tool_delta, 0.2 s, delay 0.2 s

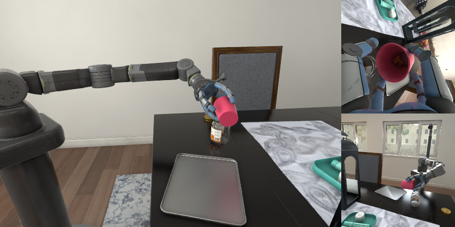R 183 235 624, 48 42 -77, -75 -26 -61, 116, tips 0 -66 147, 40 0 153, 0 66 147, -40 0 153. Camera 391, -1 37 93, 100 2 0

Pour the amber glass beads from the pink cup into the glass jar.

R496492493487519485499t500500499i493500499m500500499r508500499
